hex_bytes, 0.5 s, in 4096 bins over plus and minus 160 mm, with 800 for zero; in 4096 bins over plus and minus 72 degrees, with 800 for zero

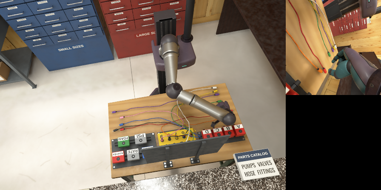R 407 1304 600, 47 87 18, -38 1 93, 12, tips 15 28 124, 15 66 125, 6 44 74, -10 40 66, -22 39 60. Base. Camera 1408, -10 86 50, 99 12 0

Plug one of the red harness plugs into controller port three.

7338AFAD38727A38A8DFF800800800800800800800800800800800800800800800800800800
